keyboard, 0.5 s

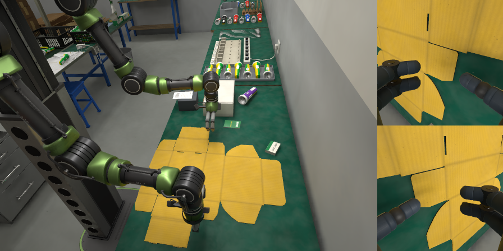R -39 723 445, 10 81 58, 14 -59 80, 48, tips 0 -33 129, 12 32 131, -12 32 131. L 31 725 841, -11 81 -58, 14 59 79, 47, tips 0 33 129, 12 -31 131, -12 -31 131. Base. Camera 796, -7 63 78, 99 11 0

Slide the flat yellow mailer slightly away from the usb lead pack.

R> a9 f38 s9 e1 L> a4 f37 s8 e1
